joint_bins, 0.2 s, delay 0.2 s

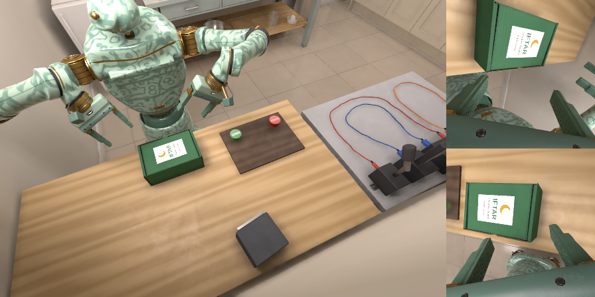R joints 127 48 -77 113 -107 100 22, 528 -137 216, 28 35 -89, 31 -91 -26, 80. L joints 126 47 -85 96 -75 91 -157, 537 116 221, -7 -65 -76, -1 -76 65, 89. Torso joints 148. Base. Camera 1039 37 752, -50 18 -84, 38 92 -3

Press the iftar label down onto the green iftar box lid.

130 130 129 129 129 130 127 255 129 130 129 129 128 130 127 255 128 128 128 128
